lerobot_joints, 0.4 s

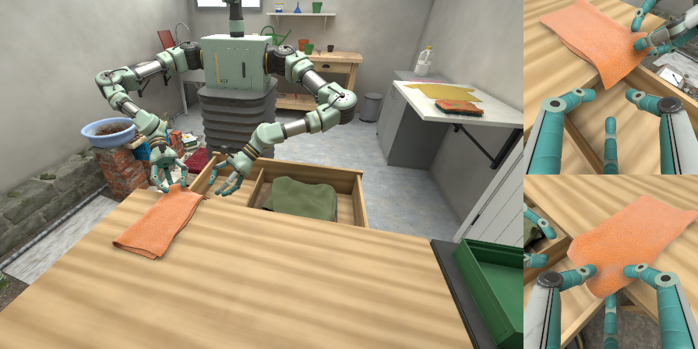R joints 78 37 -104 102 -153 33 -16, 600 -50 866, 55 55 -63, 39 -84 -39, 44, tips 0 -32 145, 25 15 145, -25 15 145. L joints 71 46 -99 111 -159 37 -20, 552 88 854, 55 -55 -63, -39 -83 39, 50, tips 0 33 147, 29 -17 147, -29 -17 147. Torso joints 359. Base. Camera 1144 382 1358, -80 -19 -57, -24 97 1
{"right_j1.pos": 78.2, "right_j2.pos": 36.7, "right_j3.pos": -104.2, "right_j4.pos": 101.7, "right_j5.pos": -153.4, "right_j6.pos": 33.4, "right_j7.pos": -16.4, "right_grip.pos": 31, "right_thumb_x.pos": 0.0, "right_thumb_y.pos": -31.8, "right_thumb_z.pos": 145.4, "right_index_x.pos": 25.3, "right_index_y.pos": 14.8, "right_index_z.pos": 144.8, "right_middle_x.pos": -25.3, "right_middle_y.pos": 14.6, "right_middle_z.pos": 144.8, "left_j1.pos": 71.3, "left_j2.pos": 45.6, "left_j3.pos": -99.1, "left_j4.pos": 111.5, "left_j5.pos": -158.8, "left_j6.pos": 37.0, "left_j7.pos": -19.9, "left_grip.pos": 35, "left_thumb_x.pos": 0.0, "left_thumb_y.pos": 32.9, "left_thumb_z.pos": 146.9, "left_index_x.pos": 28.6, "left_index_y.pos": -16.6, "left_index_z.pos": 146.7, "left_middle_x.pos": -28.5, "left_middle_y.pos": -16.7, "left_middle_z.pos": 146.9, "t1.pos": 359.5, "forward.pos": 0.0, "left.pos": 0.0, "turn_left.pos": 0.0}

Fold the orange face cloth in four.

{"right_j1.pos": 78.1, "right_j2.pos": 37.4, "right_j3.pos": -103.9, "right_j4.pos": 102.9, "right_j5.pos": -154.0, "right_j6.pos": 34.1, "right_j7.pos": -16.3, "right_grip.pos": 29, "right_thumb_x.pos": 0.0, "right_thumb_y.pos": -29.9, "right_thumb_z.pos": 145.9, "right_index_x.pos": 23.5, "right_index_y.pos": 13.6, "right_index_z.pos": 145.5, "right_middle_x.pos": -23.6, "right_middle_y.pos": 13.3, "right_middle_z.pos": 145.6, "left_j1.pos": 71.3, "left_j2.pos": 45.6, "left_j3.pos": -99.1, "left_j4.pos": 111.4, "left_j5.pos": -158.8, "left_j6.pos": 37.0, "left_j7.pos": -19.9, "left_grip.pos": 35, "left_thumb_x.pos": 0.0, "left_thumb_y.pos": 33.0, "left_thumb_z.pos": 146.9, "left_index_x.pos": 28.7, "left_index_y.pos": -16.6, "left_index_z.pos": 146.6, "left_middle_x.pos": -28.7, "left_middle_y.pos": -16.7, "left_middle_z.pos": 146.9, "t1.pos": 359.5, "forward.pos": 0.0, "left.pos": 0.0, "turn_left.pos": 0.0}
